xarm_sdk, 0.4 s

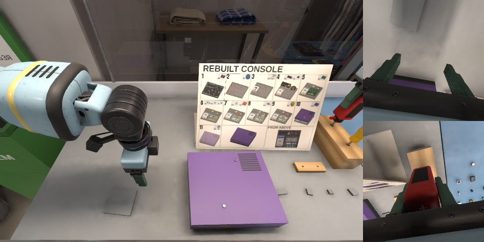R 554 -551 176, 1 0 -100, 0 -100 0, 44. L 374 100 111, 0 0 -100, 100 1 0, 85. Base. Head 0 48. Camera 161 0 523, 68 0 -74, 0 -100 0
right.set_servo_cartesian([554.2, -551.2, 176.1, 179.8, -0.3, 0.2])
right.set_gripper_position(344)
left.set_servo_cartesian([373.8, 99.5, 111.3, 179.8, -0.1, 90.5])
left.set_gripper_position(659)
base.move(0.0, 0.0, 0.0)
head.move(0.0, 47.5)

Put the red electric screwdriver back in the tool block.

right.set_servo_cartesian([554.2, -551.0, 181.2, 179.8, -0.2, 0.2])
right.set_gripper_position(462)
left.set_servo_cartesian([373.6, 99.8, 111.3, 179.8, -0.1, 90.5])
